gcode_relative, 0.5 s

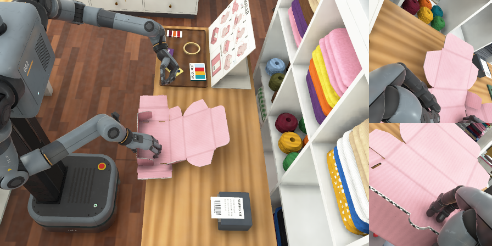R 448 -77 835, 7 1 -100, 100 4 7, 71, tips 16 2 124, 27 88 125, 6 91 124, -16 83 121. L 517 187 963, -26 -93 -25, -87 11 48, 0, tips 16 -40 123, 24 -51 124, 6 -50 124, -13 -52 121. Base. Camera 552 -704 1991, 4 55 -83, 100 1 5

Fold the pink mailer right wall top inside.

T1 G91 G1 X0.0 Y-0.3 Z0.1 A0.0 B0.0 C0.0 S70.1
T2 G91 G1 X33.4 Y16.8 Z14.6 A-8.3 B13.7 C-2.6 S0.0
